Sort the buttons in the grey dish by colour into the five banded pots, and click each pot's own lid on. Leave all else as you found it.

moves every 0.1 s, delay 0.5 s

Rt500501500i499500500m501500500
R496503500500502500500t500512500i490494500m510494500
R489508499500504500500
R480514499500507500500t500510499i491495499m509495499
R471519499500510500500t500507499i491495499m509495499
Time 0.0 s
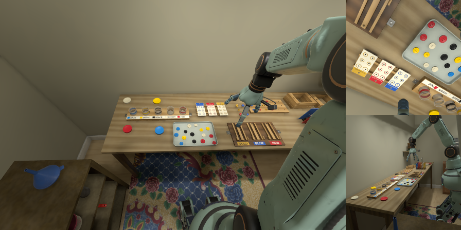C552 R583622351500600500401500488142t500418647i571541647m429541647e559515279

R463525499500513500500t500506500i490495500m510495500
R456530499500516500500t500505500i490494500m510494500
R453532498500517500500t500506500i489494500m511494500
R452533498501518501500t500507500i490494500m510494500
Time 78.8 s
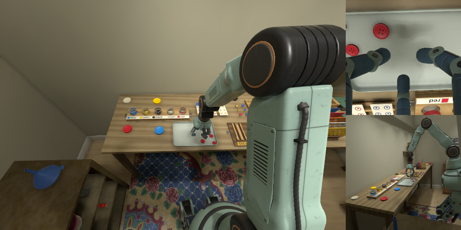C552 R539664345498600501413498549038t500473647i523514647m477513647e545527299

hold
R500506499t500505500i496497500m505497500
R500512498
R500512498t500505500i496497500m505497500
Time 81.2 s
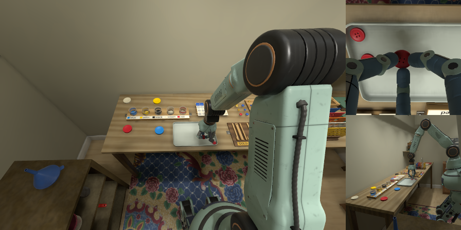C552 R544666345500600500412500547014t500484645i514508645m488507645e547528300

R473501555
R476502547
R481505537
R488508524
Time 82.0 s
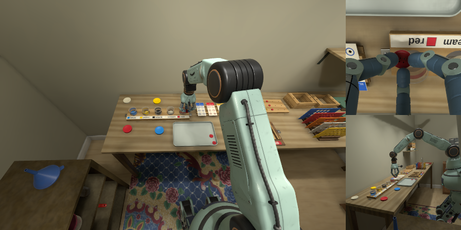C552 R521661390500600499412501547014t500484645i514508645m488507645e536552318

hold
hold
R500499500i493496497
R500498500t500502498i497498498m502499498
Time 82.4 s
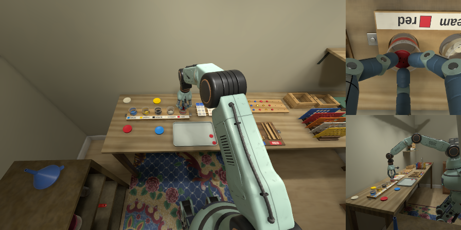C552 R518664397500600499412500547014t500484645i514508645m489507645e534561322

Rt500495501i504502501m494503501
Rt500490501i509505502m489506502
Rt500490501i510506502m489507502
R501500499
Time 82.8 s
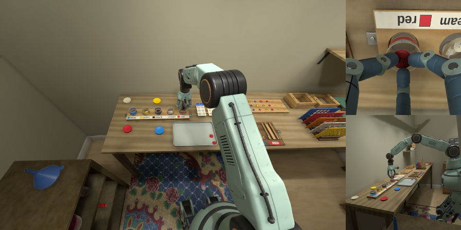C552 R518664397500600500412500547014t500484645i514508645m489507645e534561322

R505497495500502500500
R510494489500503500500
R517494481500505500500
R523496474500508500500
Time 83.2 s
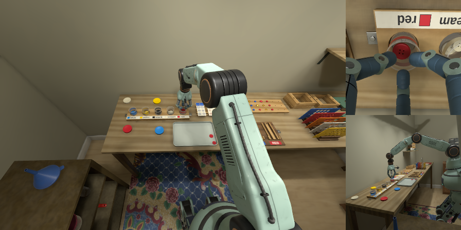C552 R518664397500600500412500547023t500479646i517509645m484509645e534560322

R531498466500511500500
R535499461499512500500
R537500459499513500500
R537500458499513500500
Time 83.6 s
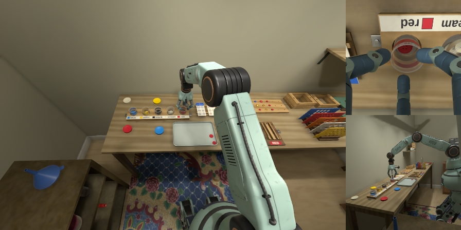C552 R519663396500600500413500549037t500473646i523513646m477514646e535557321

R537500458500512500500
R536502459500512500500
R535507460499513499500
R533513464499512499500
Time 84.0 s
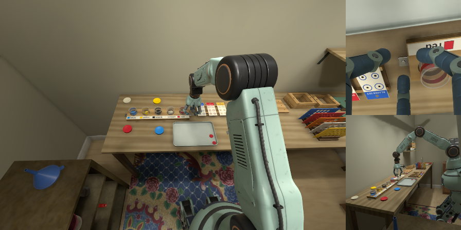C552 R532662381500600501421500561038t500473646i524514646m477514646e542544314

R525519473499510500500
R516523482499507500500
R508522491
R503516497500501500500
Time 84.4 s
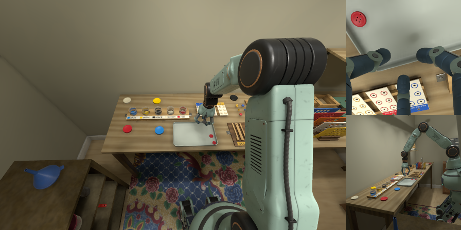C552 R548662363499600501434499575038t500473646i524514646m477514646e549533306

R501508499
hold
hold
hold
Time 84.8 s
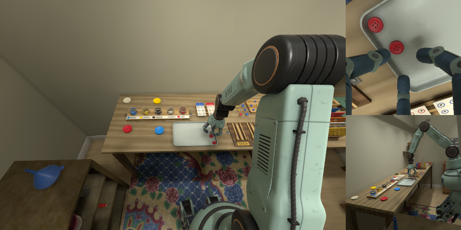C552 R559668352500600500445499584038t500473646i524514646m477514646e554533305

R500507501500500497500t500504500i496498500m504498500
R500512501500500495500
R499513501i496498500m504497500
R500510500t500504500i496497500m504497500
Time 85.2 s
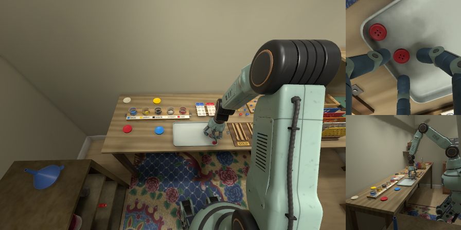C552 R560674350500600500447500585038t500473646i524514646m477514646e555535307

R501505500500500499500i496497500
Rt500504500m504498500
R500502500t500504500i497498500m504498500
Rt500504501i497498501m504498500
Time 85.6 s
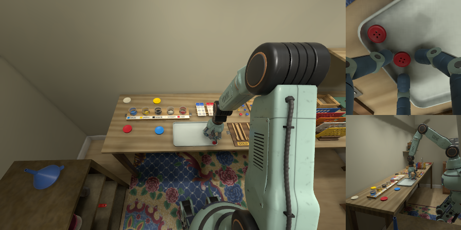C552 R560677350504600500447502585031t500477646i521512647m480512646e554537309

Rt500499500m499500500
Rt500501500i501501501m501499500
Rt500504498i498499498m505496497
Rt500507497i496498497m509495496
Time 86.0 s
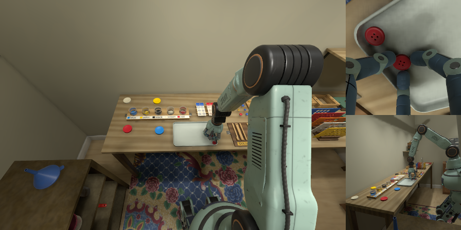C552 R560679350505600500447502585021t500481646i516509646m484510646e554539310

Ri495497498
R500500500t500505498m507496497
R500495500
R500489500
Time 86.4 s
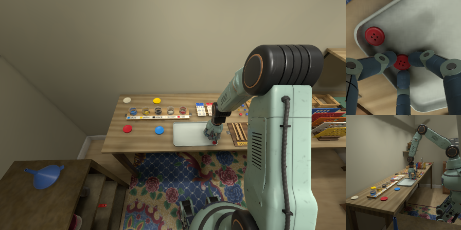C552 R560679350505600500447502585019t500482647i514508646m485509647e554538310

R498477502t500503499i496498498m504497498
R494468505i495498497m505496497
R484465517500500501500t500505498i494497496m507496496
R474469529i493497496m507496496
R465481540499500501500
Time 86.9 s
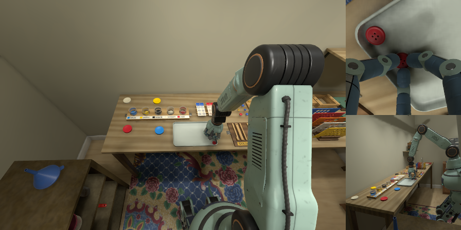C552 R560678350505600500447503585011t500486645i512506645m489507645e554538310

R459493545500500502500
R456499548500500502500
R456500548
R457501548501500502500
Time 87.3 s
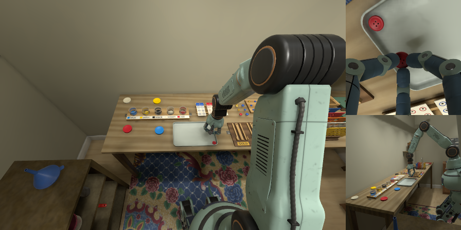C552 R557666353504600500447502585011t500486645i512506645m489507645e552532304

R459501546501500502500
R465502538
R471505531501500501500
R482508521
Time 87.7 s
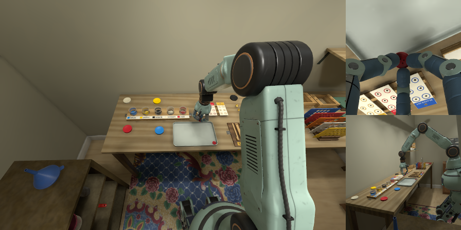C552 R543660369503600500447502585011t500486645i512506644m489507645e545538309

R490510512501500501500
R496507505
hold
R500500500
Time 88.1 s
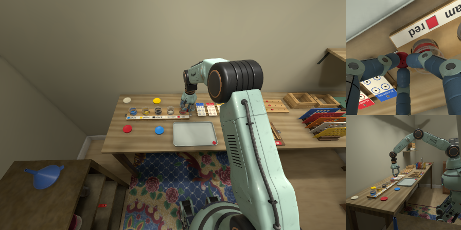C552 R523661391501600499447502585011t500486645i512506644m489507645e536553319

hold
hold
R500499500t500502499i497499499m503498498
R500498500t500495500i504503500m496502500
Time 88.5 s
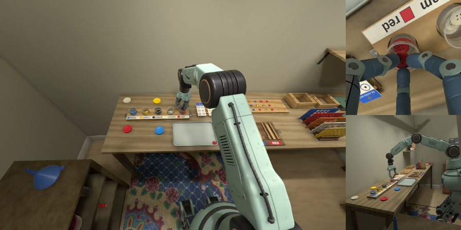C552 R517664397500600500447501585011t500486645i512506644m489507645e534561322

Rt500490501i509506502m491505501
Rm490506502
hold
R501500499m497502501
R505497494
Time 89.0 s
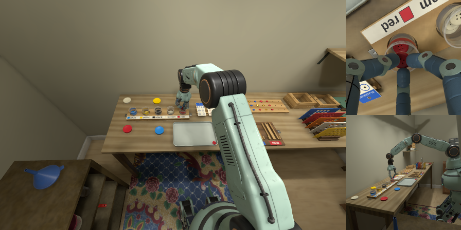C552 R517664397500600500447500585011t500486645i512506645m489507645e534561322

R511493487
R518494477500501500500
R524496468500502500500i501500500
R532498459
